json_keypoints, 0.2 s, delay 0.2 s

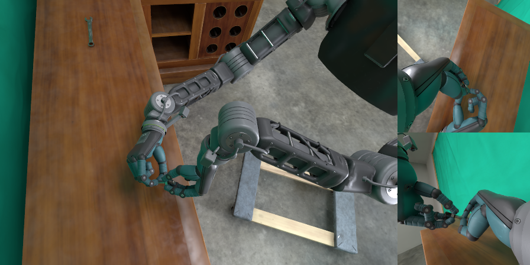R 736 -96 1055, 26 87 -42, 82 3 58, 0, tips 18 35 106, 20 50 107, 6 45 63, -10 43 56. L 708 -84 1079, 58 -59 -56, 7 -65 76, 4, tips 16 -38 124, 24 -57 125, 6 -57 125, -10 -43 56. Base. Camera 827 66 1629, -40 -33 -85, -78 62 13
{"right": {"points": [703.9, -200.6, 1105.0, 727.4, -96.4, 1049.4, 743.7, -95.8, 1061.0], "thumb": [18.1, 34.9, 106.0], "index": [19.6, 50.1, 106.7], "middle": [6.5, 44.6, 62.6], "ring": [-10.0, 43.1, 56.1]}, "left": {"points": [638.4, -13.7, 1146.9, 709.1, -92.2, 1088.6, 707.4, -76.3, 1070.3], "thumb": [16.1, -38.1, 123.7], "index": [24.1, -57.5, 124.7], "middle": [6.4, -57.3, 124.5], "ring": [-10.1, -42.8, 55.8]}, "base": [0.0, 0.0, 0.000]}

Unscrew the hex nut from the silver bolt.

{"right": {"points": [704.3, -200.7, 1105.5, 727.6, -96.5, 1049.9, 744.0, -95.9, 1061.5], "thumb": [21.8, 54.1, 95.8], "index": [24.4, 30.6, 88.2], "middle": [6.4, 44.1, 62.8]}, "left": {"points": [639.2, -12.1, 1149.2, 713.1, -86.5, 1090.0, 704.4, -79.4, 1073.5], "thumb": [16.6, -49.2, 119.7], "index": [22.8, -52.2, 122.9], "middle": [6.1, -51.5, 121.9], "ring": [-10.1, -42.8, 55.7]}, "base": [-0.1, 0.1, 0.000]}
